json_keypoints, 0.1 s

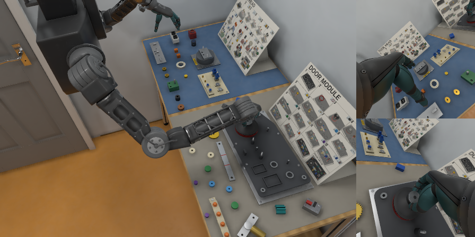R 618 -331 90, 0 1 -100, 77 64 0, 35, tips 15 22 124, 24 72 126, 5 72 126, -10 43 56. L 417 252 254, 0 -1 -100, -98 20 0, 96, tips 15 12 123, 21 -106 124, 4 -106 125, -13 -107 122. Base. Camera 177 -1039 1097, 12 63 -77, 96 -27 -8
{"right": {"points": [618.1, -332.2, 210.4, 596.8, -349.0, 90.4, 638.8, -313.6, 90.5], "thumb": [15.2, 21.8, 124.1], "index": [23.8, 71.9, 125.6], "middle": [4.8, 71.6, 125.6], "ring": [-10.0, 43.1, 55.7]}, "left": {"points": [416.8, 252.6, 374.5, 360.4, 263.4, 254.2, 474.1, 240.4, 254.7], "thumb": [15.0, 12.1, 123.1], "index": [21.0, -105.7, 124.2], "middle": [4.0, -106.3, 125.3], "ring": [-12.5, -106.8, 121.6]}, "base": [0.0, 0.0, 0.000]}

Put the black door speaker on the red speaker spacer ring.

{"right": {"points": [618.2, -332.2, 213.8, 594.7, -350.9, 93.7, 640.9, -312.0, 93.8], "thumb": [15.2, 17.8, 124.1], "index": [23.8, 75.9, 125.6], "middle": [4.8, 75.6, 125.6], "ring": [-10.0, 43.2, 55.8]}, "left": {"points": [416.8, 252.4, 374.1, 360.4, 263.1, 253.8, 474.1, 240.2, 254.4]}}
